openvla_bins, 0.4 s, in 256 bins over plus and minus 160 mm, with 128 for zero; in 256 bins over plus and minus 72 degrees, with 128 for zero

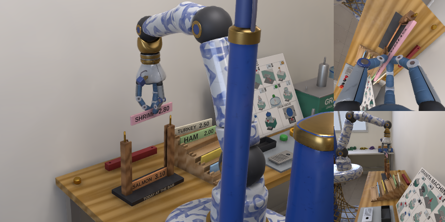R -45 -8 1548, 3 94 34, -68 -23 70, 3, tips 0 -12 146, 6 5 144, -6 5 144. Base. Camera 865, 1 -92 -38

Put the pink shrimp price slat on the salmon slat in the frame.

121 135 129 127 127 128 0 128 128 128 128 128 128 128 128 128 128 128 128
